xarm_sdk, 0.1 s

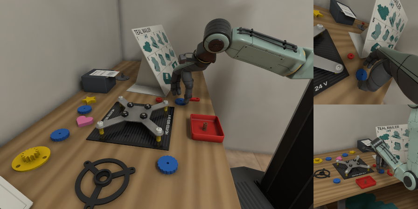R 408 -194 37, 0 0 -100, 20 -98 0, 58, tips 20 18 149, 31 94 150, 8 95 150, -13 48 80. Camera 611 375 317, -16 -86 -48, -99 17 2
arm.set_servo_cartesian([408.2, -194.2, 37.3, -179.9, 0.3, 11.8])
arm.set_gripper_position(425)
arm.move_thumb(19.6, 17.8, 148.6)
arm.move_index(30.7, 94.3, 149.8)
arm.move_middle(8.3, 94.5, 149.8)
arm.move_ring(-13.4, 48.4, 80.1)

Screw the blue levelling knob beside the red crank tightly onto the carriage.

arm.set_servo_cartesian([407.3, -194.7, 24.3, -180.0, 0.2, 11.8])
arm.set_gripper_position(422)
arm.move_thumb(18.9, 18.1, 148.3)
arm.move_index(30.7, 93.8, 149.8)
arm.move_middle(8.2, 95.1, 149.6)
arm.move_ring(-13.4, 49.1, 79.6)
